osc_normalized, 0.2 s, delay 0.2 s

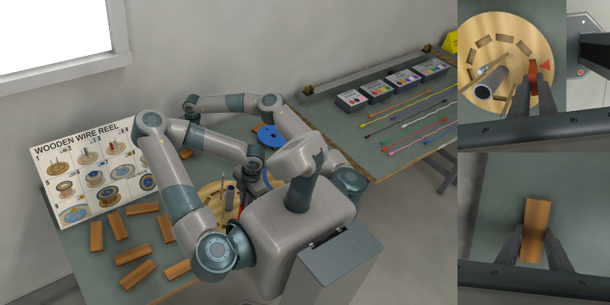R 764 -85 863, 0 0 -100, -98 -21 0, 41. L 311 -53 973, 0 0 -100, -100 -5 0, 14. Base. Camera -363 559 2115, 57 -43 -69, -54 -84 8

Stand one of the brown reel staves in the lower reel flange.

[0.000, 0.000, 0.000, 0.000, 0.000, 0.000, 0.55, 0.000, -0.004, -0.004, 0.000, 0.000, 0.000, 1.00, 0.000, 0.000, 0.000]
